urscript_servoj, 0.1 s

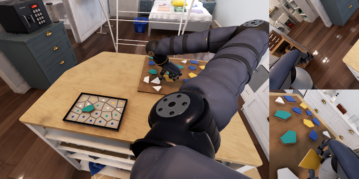R joints 56 114 -75 112 78 -101 149, 182 -629 49, -1 1 -100, -86 -51 0, 26, tips 17 19 107, 16 76 108, 6 45 63, -10 43 56, -22 42 51. L joints 94 12 -69 82 56 -97 63, 610 -8 232, 1 0 -100, -100 0 -1, 96, tips 15 12 123, 21 -106 124, 4 -106 125, -13 -107 122, -28 -104 102. Torso joints 635. Base. Head -61 44. Camera 90 -72 496, 35 -63 -70, -88 -48 0
servoj([0.9695, 1.9913, -1.3160, 1.9471, 1.3555, -1.7695, 2.5955]) # right
rq_move(185) # right
set_thumb([0.017, 0.019, 0.107]) # right
set_index([0.016, 0.076, 0.108]) # right
set_middle([0.006, 0.045, 0.063]) # right
set_ring([-0.010, 0.043, 0.056]) # right
set_little([-0.022, 0.042, 0.051]) # right
servoj([1.6410, 0.2021, -1.2113, 1.4394, 0.9711, -1.6949, 1.0958]) # left
rq_move(0) # left
set_thumb([0.015, 0.012, 0.123]) # left
set_index([0.021, -0.106, 0.124]) # left
set_middle([0.004, -0.106, 0.125]) # left
set_ring([-0.013, -0.107, 0.122]) # left
set_little([-0.028, -0.104, 0.102]) # left
set_torso([0.635])
set_base([0.000, 0.000, 0.0000])
set_head([-1.0671, 0.7723])

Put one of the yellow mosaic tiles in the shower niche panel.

servoj([0.9595, 1.8542, -1.2254, 1.9436, 1.2619, -1.8210, 2.5196]) # right
rq_move(226) # right
set_thumb([0.017, 0.027, 0.104]) # right
set_index([0.017, 0.068, 0.105]) # right
servoj([1.6401, 0.2030, -1.2111, 1.4399, 0.9714, -1.6941, 1.0957]) # left
set_base([0.000, 0.000, 0.0004])
set_head([-1.0654, 0.7718])
